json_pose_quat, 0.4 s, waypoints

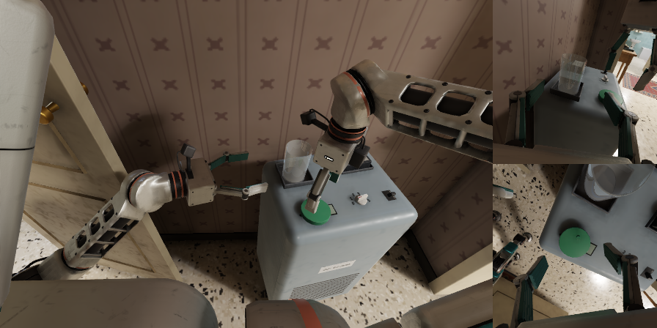R 549 -418 815, 1 0 -100, 76 -65 1, 104. L 623 -252 810, 36 -92 -17, -93 -37 -1, 109. Camera 192 -226 1280, 70 -2 -72, -2 -100 0
{"right": {"position": [0.549, -0.418, 0.815], "rotation": [0.002, 0.907, 0.421, 0.002], "gripper": 0.104}, "left": {"position": [0.623, -0.252, 0.810], "rotation": [0.359, 0.631, -0.432, 0.534], "gripper": 0.109}}

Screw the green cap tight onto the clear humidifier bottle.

{"right": {"position": [0.549, -0.418, 0.816], "rotation": [0.001, 0.652, 0.758, 0.003]}, "left": {"position": [0.633, -0.263, 0.808], "rotation": [0.355, 0.636, -0.429, 0.534]}}
